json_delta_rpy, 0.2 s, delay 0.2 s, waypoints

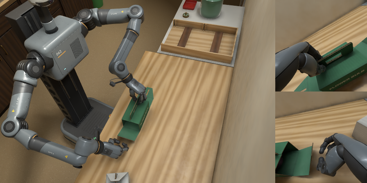R 581 -234 803, -13 70 -70, 96 -9 -27, 1, tips 17 34 107, 25 59 108, 6 44 75, -13 40 67. L 544 3 856, 7 -17 -98, -99 -15 -5, 0, tips 17 -39 123, 24 -55 125, 6 -55 123, -14 -43 56. Base. Camera 1004 -581 1859, -39 50 -78, 85 52 -9

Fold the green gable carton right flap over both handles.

{"right": {"position": {"x": 0.7, "y": 17.8, "z": -13.8}, "rotation": {"roll": -5.6, "pitch": -1.7, "yaw": 1.2}, "grip": 0.03, "thumb": {"thumb_x": -0.1, "thumb_y": -0.1, "thumb_z": 0.0}, "index": {"index_x": 0.1, "index_y": 0.1, "index_z": 0.6}, "middle": {"middle_x": 0.0, "middle_y": 0.3, "middle_z": 0.6}, "ring": {"ring_x": 0.0, "ring_y": -0.9, "ring_z": -0.5}}, "left": {"position": {"x": 0.1, "y": -0.1, "z": -3.2}, "rotation": {"roll": 0.6, "pitch": 0.5, "yaw": 0.0}, "grip": 0.01, "thumb": {"thumb_x": 1.6, "thumb_y": -9.0, "thumb_z": -2.7}, "index": {"index_x": -1.0, "index_y": 6.6, "index_z": -3.1}, "middle": {"middle_x": 0.0, "middle_y": 1.8, "middle_z": -0.9}, "ring": {"ring_x": 0.1, "ring_y": 0.0, "ring_z": -0.1}}, "base": {"forward": 0.0, "left": 0.0, "turn_left": 0.1}}
